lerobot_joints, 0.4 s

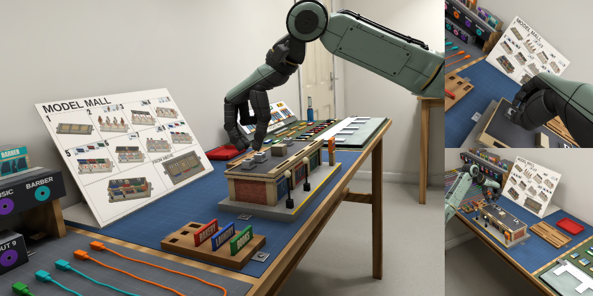R joints -3 11 109 -15 -84 21, 638 -7 141, 3 -2 -100, 93 -36 4, 13, tips 19 40 149, 31 72 150, 8 72 150, -13 48 80. Torso joints 756. Base. Camera 523 670 281, 24 -95 -21, -97 -23 -10
{"j1.pos": -3.1, "j2.pos": 11.0, "j3.pos": 109.2, "j4.pos": -15.2, "j5.pos": -83.9, "j6.pos": 20.6, "grip.pos": 12, "thumb_x.pos": 19.4, "thumb_y.pos": 39.8, "thumb_z.pos": 148.9, "index_x.pos": 30.9, "index_y.pos": 72.2, "index_z.pos": 149.6, "middle_x.pos": 7.8, "middle_y.pos": 72.0, "middle_z.pos": 150.0, "ring_x.pos": -13.2, "ring_y.pos": 48.1, "ring_z.pos": 80.2, "t1.pos": 756.0, "forward.pos": 0.0, "left.pos": 0.0, "turn_left.pos": 0.0}

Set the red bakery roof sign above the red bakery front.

{"j1.pos": -13.9, "j2.pos": 15.3, "j3.pos": 98.5, "j4.pos": -20.7, "j5.pos": -81.0, "j6.pos": 31.6, "grip.pos": 11, "thumb_x.pos": 19.3, "thumb_y.pos": 39.9, "thumb_z.pos": 148.5, "index_x.pos": 30.9, "index_y.pos": 72.4, "index_z.pos": 149.5, "middle_x.pos": 7.8, "middle_y.pos": 71.7, "middle_z.pos": 149.5, "ring_x.pos": -13.2, "ring_y.pos": 48.1, "ring_z.pos": 80.3, "t1.pos": 756.0, "forward.pos": 0.0, "left.pos": 0.0, "turn_left.pos": 0.0}
